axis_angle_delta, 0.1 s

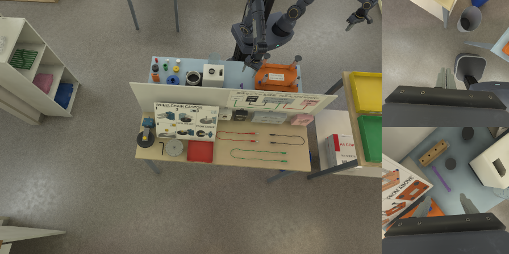R 441 -367 199, 10 -17 -98, -83 -56 1, 72. L 368 446 257, 0 0 -100, 0 -100 0, 2. Base. Camera 1195 -1042 1570, -34 11 -93, 33 95 -1

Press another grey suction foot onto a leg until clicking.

right position: 1.6 -5.0 -1.1; rotation: 0.49 0.46 0.74 2.7
left position: 0.0 0.0 0.0; rotation: 0.04 1.00 0.05 0.1; gripper: 0.6
base: 0.0 0.0 0.0
